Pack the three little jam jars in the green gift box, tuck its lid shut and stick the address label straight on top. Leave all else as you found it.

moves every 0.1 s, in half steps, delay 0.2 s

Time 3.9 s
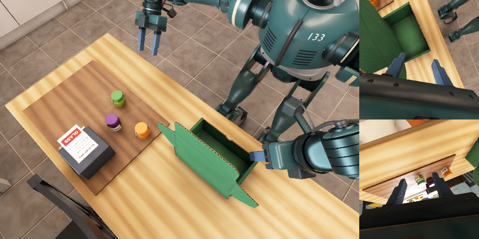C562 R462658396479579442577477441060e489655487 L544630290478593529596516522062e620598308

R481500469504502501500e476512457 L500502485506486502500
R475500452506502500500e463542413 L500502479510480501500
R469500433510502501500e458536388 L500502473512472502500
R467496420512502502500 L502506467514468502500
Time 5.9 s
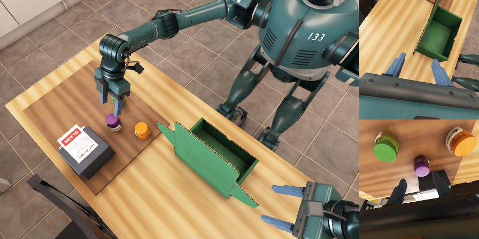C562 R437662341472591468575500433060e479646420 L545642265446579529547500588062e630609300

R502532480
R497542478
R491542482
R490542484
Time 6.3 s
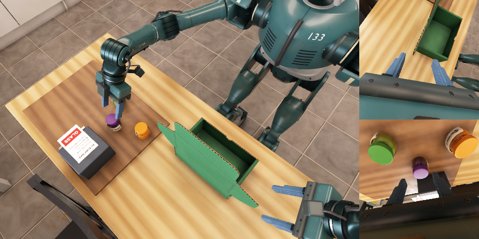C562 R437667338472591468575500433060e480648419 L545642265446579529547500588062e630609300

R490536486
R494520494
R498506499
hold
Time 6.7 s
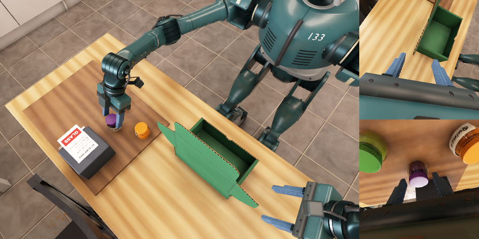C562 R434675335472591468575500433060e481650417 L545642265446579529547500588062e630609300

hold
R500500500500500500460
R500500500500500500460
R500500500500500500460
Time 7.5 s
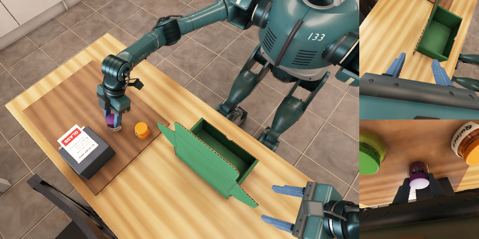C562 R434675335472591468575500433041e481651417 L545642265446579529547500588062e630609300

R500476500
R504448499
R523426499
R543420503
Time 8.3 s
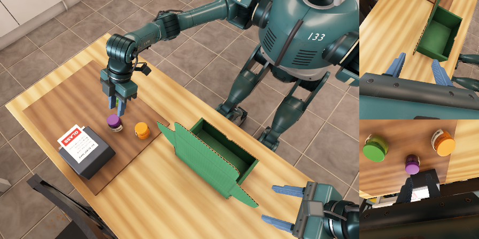C562 R448655336471590468575500433028e480644417 L545642265446579529547500588062e630609300

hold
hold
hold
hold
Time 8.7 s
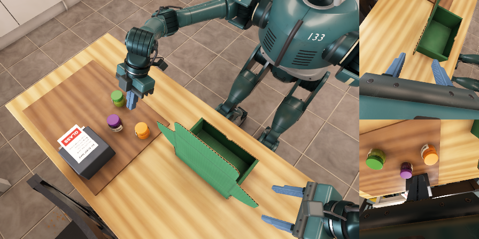C562 R456654337471590468574500433000e479642419 L545642265446579529547500588062e630609300

R483508501500500500540
R465518504500500500540
R445528508500500500540
R433532506500500500540
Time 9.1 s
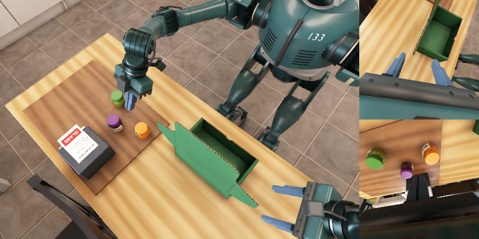C562 R451656338472590468575500433015e479643420 L545642265446579529547500588062e630609300

R439528506500500500540
R456520505
R478510503
R492504499
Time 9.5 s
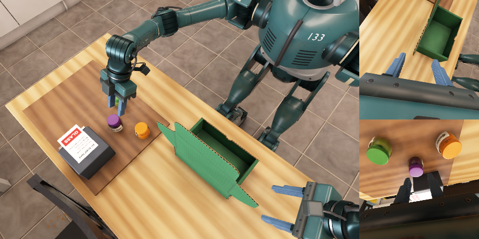C562 R440661339472591468575500433047e479643420 L545642265446579529547500588062e630609300

hold
hold
R499516496
R494534492
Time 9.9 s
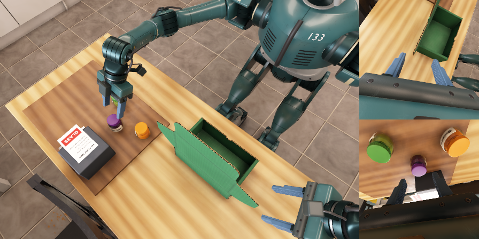C562 R439662339472591468575500433060e479643420 L545642265446579529547500588062e630609300

R491544489
R489544488
R489542488
R489536488
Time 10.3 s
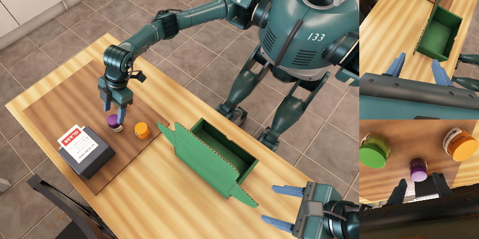C562 R437670336472591468575500433060e479647419 L545642265446579529547500588062e630609300

R494520494
hold
hold
R500500500500500500460
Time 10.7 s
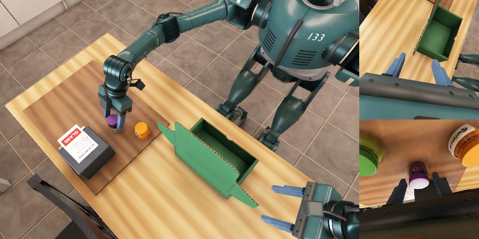C562 R436675335472591468575500433060e480648418 L545642265446579529547500588062e630609300

R500500500500500500460
R500500500500500500460
R500500500500500500460
R500500500500500500460
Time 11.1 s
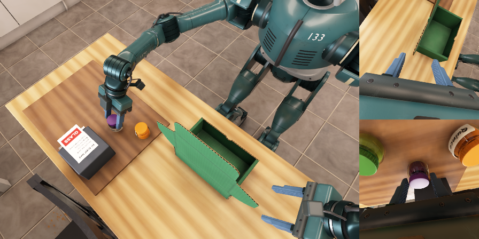C562 R436675335472591468575500433041e480648418 L545642265446579529547500588062e630609300

R500500500500500500490
R500496500500500500490
R500476500500500500490
R504450499
R523428501
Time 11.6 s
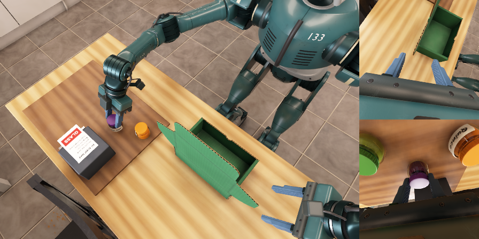C562 R436673335472591468575500433041e480647418 L545642265446579529547500588062e630609300

R541420503
R565428506e497482503
R585446508e496496507
R598468510
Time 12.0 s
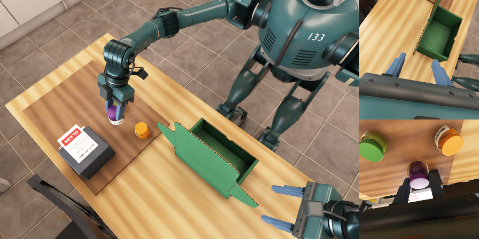C562 R444658336472590468575500433041e480642418 L545642265446579529547500588062e630609300

R604482510e493496515
R606492502e498490506
R606498490e502480494 Le500498500
R600502469e510474474
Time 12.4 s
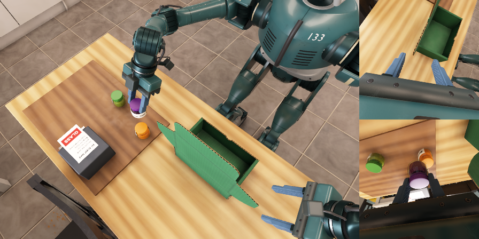C562 R466653338471590468574500433041e479641420 L545642266446579529547500588062e630609300

R596500451e520468450
R586500435e529474436
R580500427e538478426 Le500502500
R577502424500500500500
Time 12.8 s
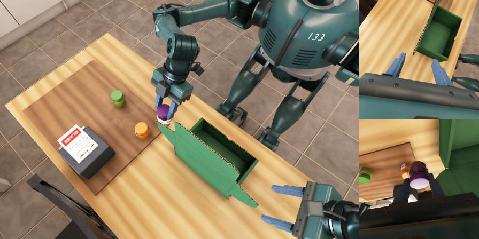C562 R486653328472591468574500433041e483635411 L545642265446579529547500588062e630608300

R575498423
R575496423
R575500423
R575500423
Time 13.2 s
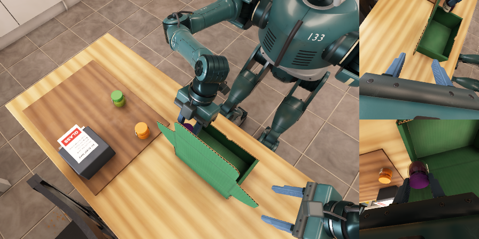C562 R503653312472591469574500433041e494631395 L545642265446579529547500588062e630609300

R574498427
R562498438
R547498452
R525498474
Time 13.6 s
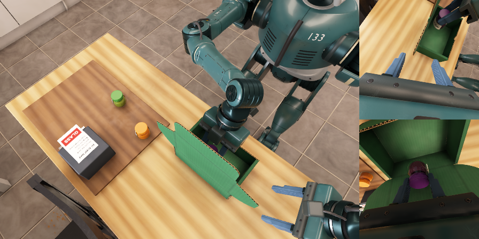C562 R518653296472591469574500433041e511628381 L545642265446579529547500588062e630609300

R507498492
hold
hold
R508524501
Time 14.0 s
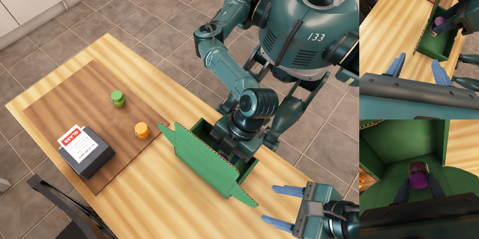C562 R521653293472591469574500433041e515627378 L545642265446579529547500588062e630609300

R513552500
R508572501e485548501
R502576501
R500568500
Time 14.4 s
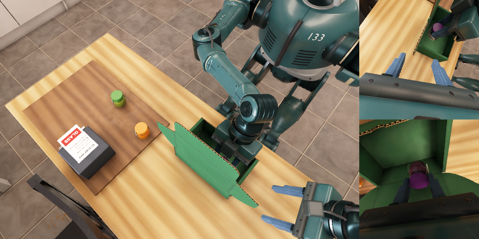C562 R523662293472591468575500433041e513633378 L545642265446579529547500588062e630609300

R500556500
R499540502
R499528502
R500514500
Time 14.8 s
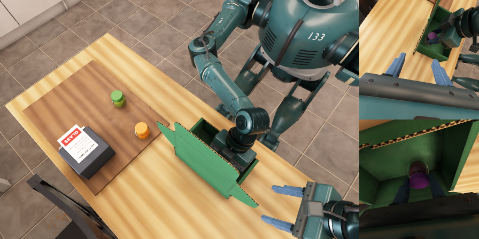C562 R523676293472591468575500433041e511640379 L545642265446579529547500588062e630609300

hold
hold
R500502500500500500515
hold
hold
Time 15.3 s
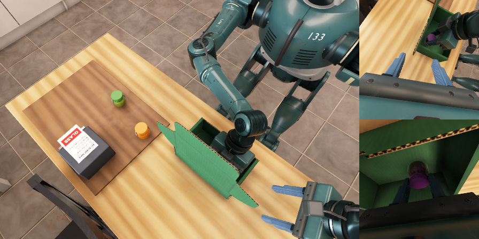C562 R523677293472591468575500433044e511641379 L545642265446579529547500588062e630609300

hold
R500496500
R503480503
R508462509
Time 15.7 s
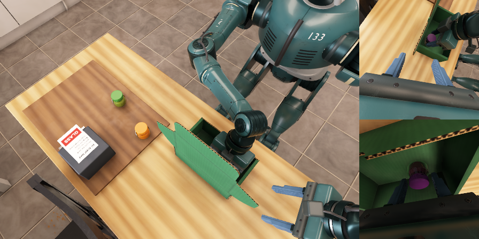C562 R523677293472591468575500433056e511641379 L545642265446579529547500588062e630609300

R511446512
R510434509
R504422508
R495416509
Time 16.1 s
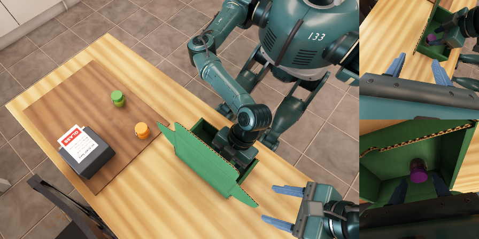C562 R525668295472591468575500433056e511635379 L545642265446579529547500588062e630609300

R473430527497496501500e477474520
R447454546497494503500
R426478560495492503500
R422492565495490503500
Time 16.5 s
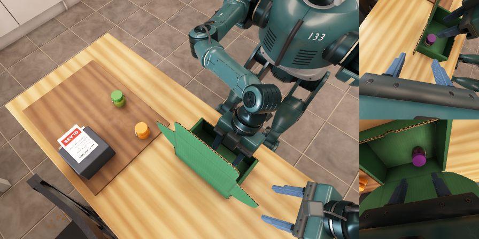C562 R521652299472590467576500435056e506629384 L545642265446579529547500588062e630609300

R422500567495490503500
R422502567496490505500
R421500569496490505500e441522580
R421500569495490503500e445528585
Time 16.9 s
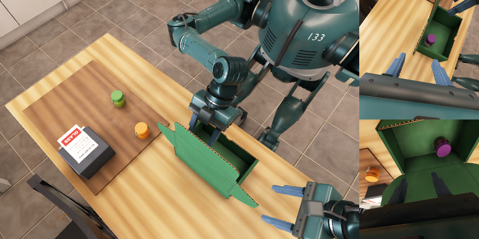C562 R502650315472587460581499441056e490632400 L545642265446579529547500588062e630609300

R422502567495490503500
R422500567495490503500
R420504565497490503500
R421510557497492503500
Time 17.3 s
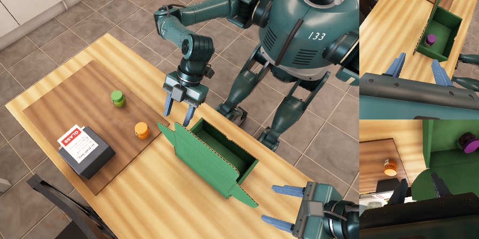C562 R488650328473585455585499447056e479637419 L545642266446579529547500588062e630608300

R424534526495492503500
R430558495495492503500
R443560482497496503500
R458546487499498504500
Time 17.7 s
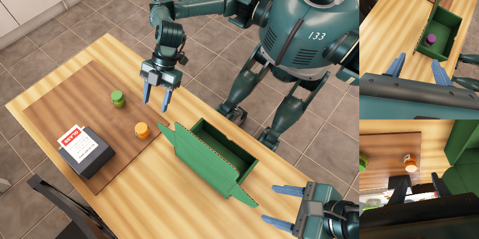C562 R471655337474583450588499453056e476642432 L545642266446579529547500588062e630608300

R479524493499498502500
hold
hold
hold
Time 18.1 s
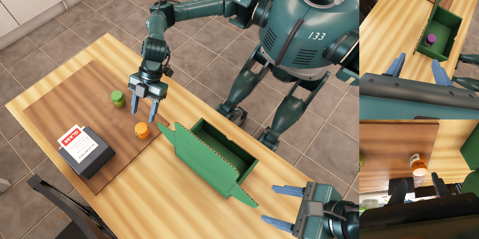C562 R463663334474582449589500455056e476645433 L545642265446579529547500588062e630608300

hold
R499514491500500500504
R497530482
R495542477
R491542476
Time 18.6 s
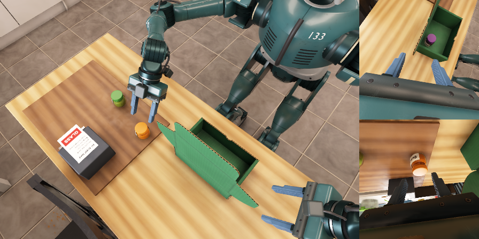C562 R463666332474582449589500455060e476646431 L545642265446579529547500588062e630608300

R490538478
R491530482
R495518490
hold
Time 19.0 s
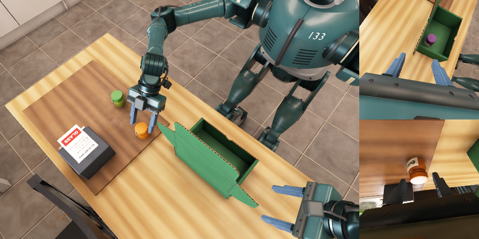C562 R461674327474582449589500455060e477649428 L545642265446579529547500588062e630608300

R500500500
hold
R500500500500500500460
R500500500500500500460
R500500500500500500460
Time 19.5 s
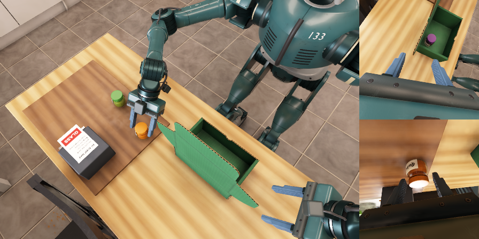C562 R461675327474582449589500455055e477650428 L545642265446579529547500588062e630608300

R500500500500500500460
R500500500500500500460
R500500500500500500490
R500496500500500500490
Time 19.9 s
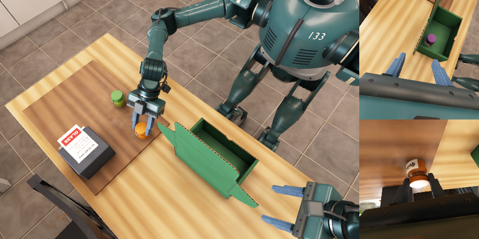C562 R461675327474582449589500455041e477650428 L545642265446579529547500588062e630608300

R500476500500500500490
R502450501
R514430509500502500500
R529422520500504500500
R546424534500506500500
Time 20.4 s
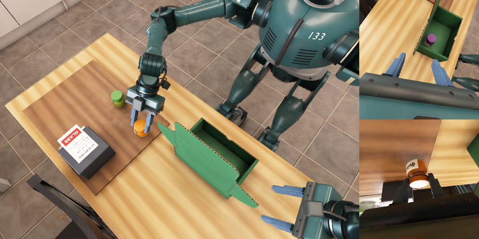C562 R463664328474582449589500454041e477646427 L545642265446579529547500588062e630608300

R561438540500510500500
R570464523500512500500
R578486493500512500500
R579498458500512500500
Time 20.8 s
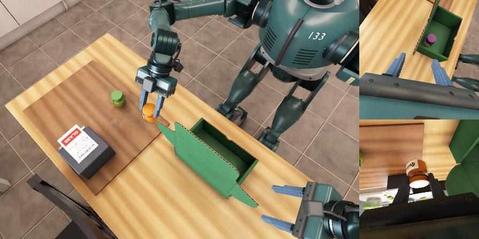C562 R474653334470582451586500448041e477640429 L545642266446579529547500588062e630608300

R575500436500512500500
R574500427500512500500
R572500426500512500500
R572498426500510500500e551488413
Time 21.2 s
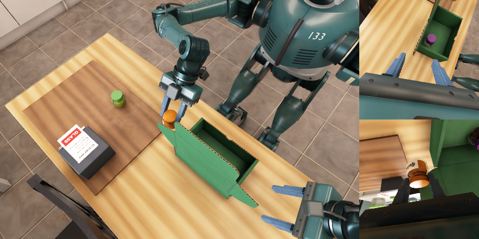C562 R491653323466582454581500441041e482637412 L545642265446579529547500588062e630608300

R569498430500510500500e555490419
R559498439498510499500e554490429
R546498454497508501500
R524502476
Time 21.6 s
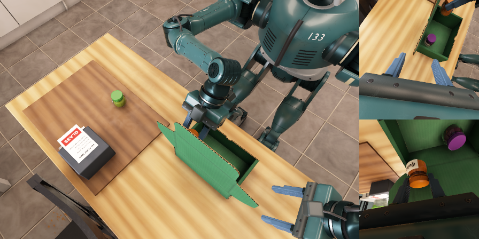C562 R506653307462582457575500434041e494634395 L545642265446579529547500588062e630609300

R509500492500500500500
R500498500
hold
R500502500
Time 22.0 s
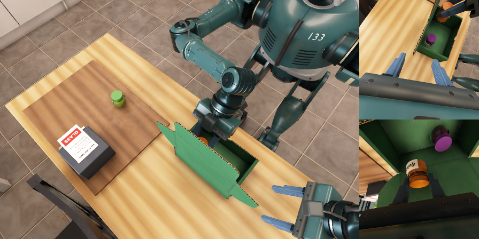C562 R508653305462582457574500433041e497634391 L545642265446579529547500588062e630609300

R503524503
R505550504
R504570501
R500576500
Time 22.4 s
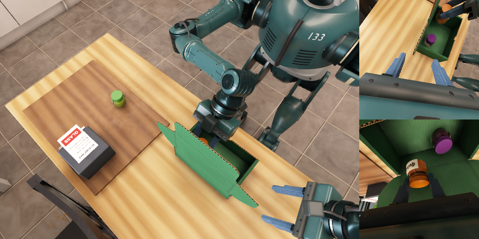C562 R509658305462582457574500433041e496636392 L545642265446579529547500588062e630609300

R500568500
R502556501
R502540501
R499526502
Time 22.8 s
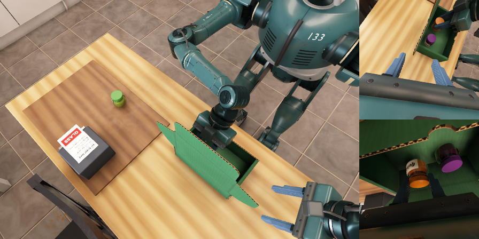C562 R509673305462582457575500433041e495644393 L545642265446579529547500588062e630609300

R499514502
hold
hold
R500502500502500501515
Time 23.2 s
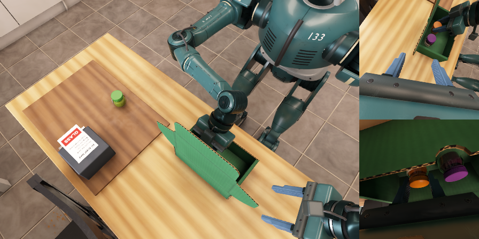C562 R509676305462582457574499433041e494646394 L545642265446579529547500588062e630609300

hold
hold
R500500500
R500496500
R506480506
